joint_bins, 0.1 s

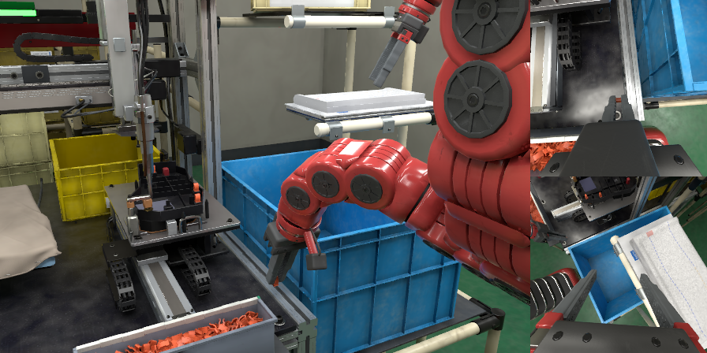R joints 65 31 -35 9 24 -36 140, 683 -168 1198, 26 35 -90, 84 -54 3, 80. L joints 0 0 -27 33 -46 -30 -32, 539 149 875, 45 0 -89, 0 -100 0, 9. Torso joints 776. Camera -104 489 1304, 85 -42 -31, -44 -90 0

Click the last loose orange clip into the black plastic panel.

128 128 128 128 128 128 128 255 135 132 126 127 120 125 122 0 128
